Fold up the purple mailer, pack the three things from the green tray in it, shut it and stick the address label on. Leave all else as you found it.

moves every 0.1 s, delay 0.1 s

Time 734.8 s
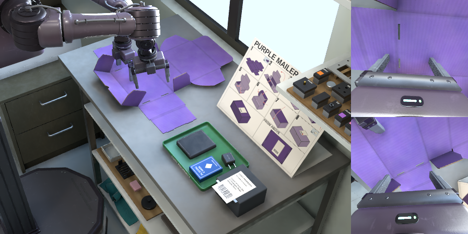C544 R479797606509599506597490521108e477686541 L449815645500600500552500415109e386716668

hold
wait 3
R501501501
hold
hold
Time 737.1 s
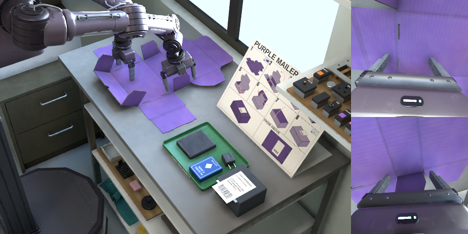C544 R506809621515598509589483543108e467698560 L449815645500600500552500415109e386716668

R491500494
R490494494499500501500
R491486494
R490482493499500501500
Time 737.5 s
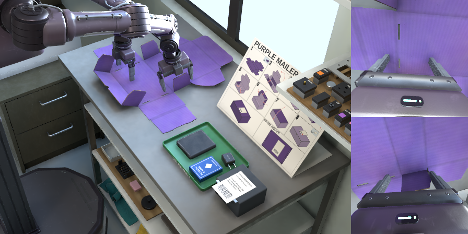C544 R502807619514599509589484543109e469696557 L449815645500600500552500415109e386716668

R488482491499500502500
R484483489
R481485488499500502500
R478488487499501502500
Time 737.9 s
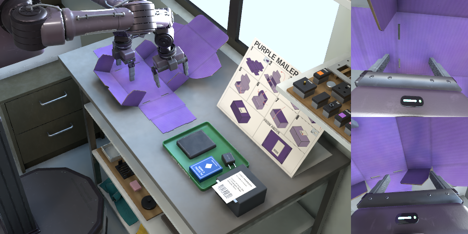C544 R497799615513599508589485543109e474689551 L449815645500600500552500415109e386716668

R476492486499504502500
R473496486499507503500
R472501486499508504500
R474505487499509503500
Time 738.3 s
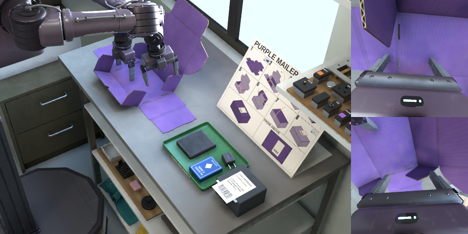C544 R486795610512599507592487537109e477685544 L449815645500600500552500415109e386716668

R477508489500509503500
R486507493
R495505497
R500503499
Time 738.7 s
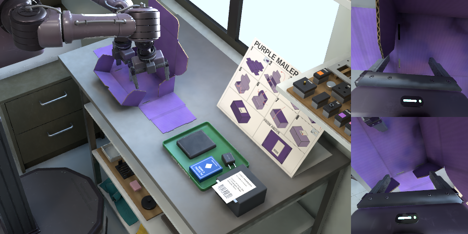C544 R479796606510599507595488528109e478687540 L449815645500600500552500415109e386716668

hold
L499511500
L500505501
L504498503
L516498510500499503500
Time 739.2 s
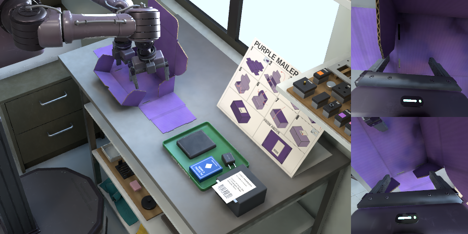C544 R479796606510599506595489528108e478687540 L449815645500600500552500415109e386716668

L526500515499499505500e534490473
Re499500505 L522502513499499503500e530491474
L510506508
L502509503
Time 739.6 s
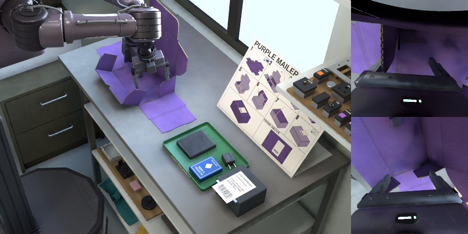C544 R479796606510599506595489528109e478686540 L458814650495600498553501415110e396713660

L499510502
R495495498 L499511502
R492485494
R486481487498498502500
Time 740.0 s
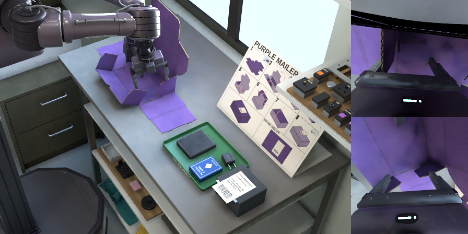C544 R478795606510599506595489528108e478686540 L459815651495600497553500415110e397713659

R479482478498494503500
R475490473498491503500
R477501473497490503500e502494487
R484513482497490503500e500502497
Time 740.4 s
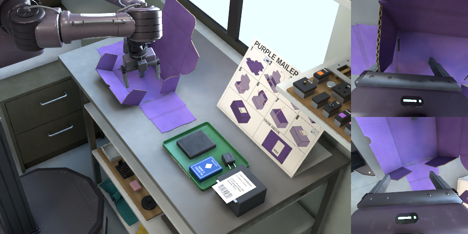C544 R469788596506600505593492536108e479681532 L459815651496600497553500415110e397713659

R494521493497490503500e499509505
R499520499497491503500
R500514500498492503500 L498512502
R500507501499495502500
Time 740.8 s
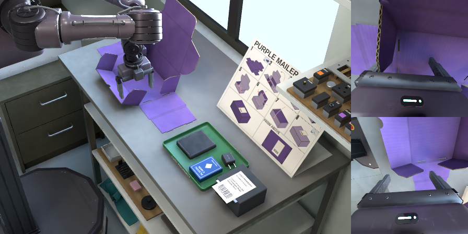C544 R465795591502600501587498549108e479683532 L459815651496600498553500415110e397713659

R500503501
hold
hold
R509501508502503501500
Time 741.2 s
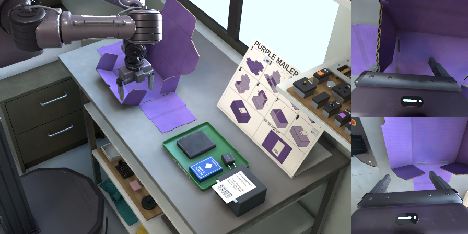C544 R465797591500600500585500553108e479684533 L459815651496600498553500415110e397713659

R518502515504504502500
R519498515504503502500
R519493513504501501500
R522492513507501497500
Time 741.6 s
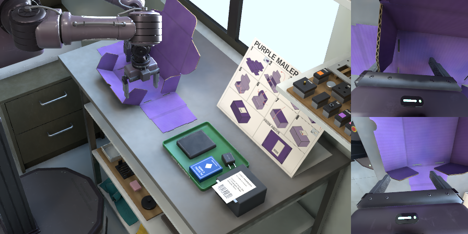C544 R470796596497600504587501550109e479685533 L459815651496600498553500415110e397713659

R524492513509500494500
R526496514506500494500e500496499
R526500514503500495500e499498508 Le504505492
R516502510
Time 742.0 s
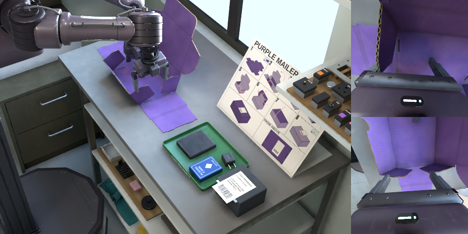C544 R479793601501599513587493549109e479683530 L459815651496600498553500415110e397712658

R506502504
hold
hold
R504504502498500504500 L497510501
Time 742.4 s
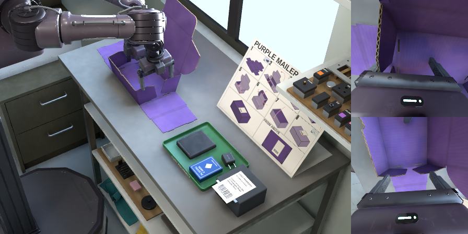C544 R483793603503599514586490550109e479683532 L459815651496600498553500415110e397713659

R507506504496499509460 L497509501
R505506504497499507460 L497507501
R502509502499499503460 L497505501501500501480
R500511500499500501460 L501502505503501497500
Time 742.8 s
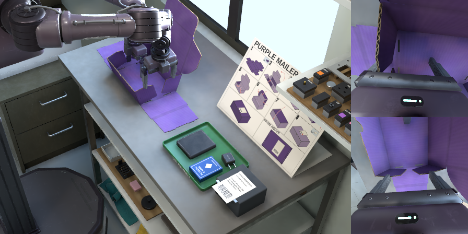C544 R485793605495599511586499551107e479684535 L459814651496600498553500415110e397712659

R500512498499500501460 L503499509505502492460
R498512497498500501460 L497498514506502489460
R497510497498500501474 L488497514506501489460
R497508498 L486498510505500490460
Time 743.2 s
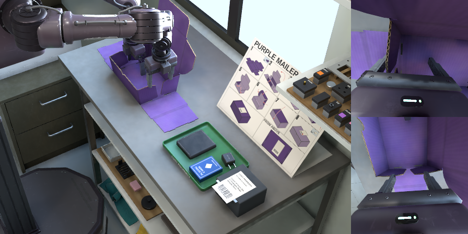C544 R486794605495599512586498551070e479684535 L460814655507600505551500414099e390713667

L490499506505500491460
L495501502503500495460
R499505498499500501500 L499502500501500498464
hold
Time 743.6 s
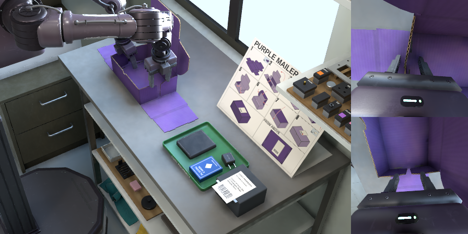C544 R485795605495599511586499551058e479685536 L456814658519598511551500414041e379713674

R499505498
hold
L500501500500500500480
hold
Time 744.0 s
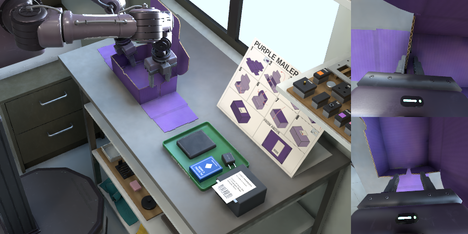C544 R485795605494599511586499551058e479685536 L456814658520597511551500414020e379713674

hold
hold
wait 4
R507495489 L499502499
R515485479499502500500 L499504499
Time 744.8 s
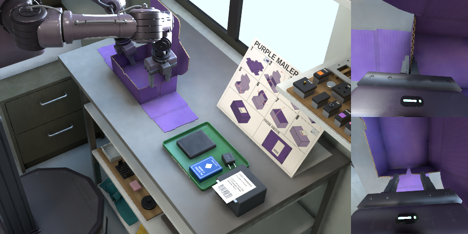C544 R485795605494599511586499551058e479685536 L456814659520597512551500414003e379713674

R519483474500513501500 L499506499
R519488472500524501475e502495473 L499508499
R520496470500531501500e500500471
R520502470501535501460e499504470
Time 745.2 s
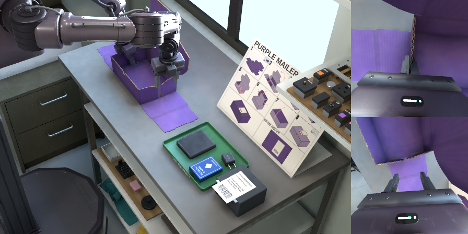C544 R493789595496599512594500533058e480682525 L456814659520597512551500414003e379713674

R519507469501536501460
R519509470500536500460
R518514471500536500460
R517517474501536500468
